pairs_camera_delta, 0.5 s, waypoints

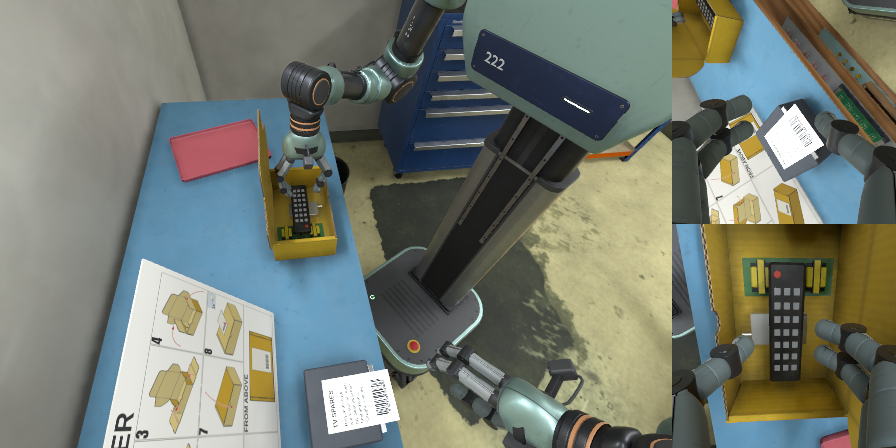R -77 -84 749, -10 71 69, -97 9 -23, 48, tips 0 -33 145, 12 32 146, -12 32 147. L 162 215 454, -49 -1 87, 51 81 29, 50, tips 0 34 146, 12 -33 146, -12 -33 147. Base. Camera 662, 6 -59 -81

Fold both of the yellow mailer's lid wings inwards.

R: position x=+13 y=-13 z=-53 rotation rx=-20.1 ry=-28.8 rz=-28.1 grip=+2 thumb thumb_x=+0 thumb_y=+0 thumb_z=+0 index index_x=+0 index_y=+0 index_z=+0 middle middle_x=+0 middle_y=+0 middle_z=+0 | L: position x=-38 y=-9 z=-15 rotation rx=+9.1 ry=-0.2 rz=-5.0 grip=+1 thumb thumb_x=+0 thumb_y=+0 thumb_z=+0 index index_x=+0 index_y=+0 index_z=+0 middle middle_x=+0 middle_y=+0 middle_z=+0 | base forward=+0 left=+0 turn_left=+0.0
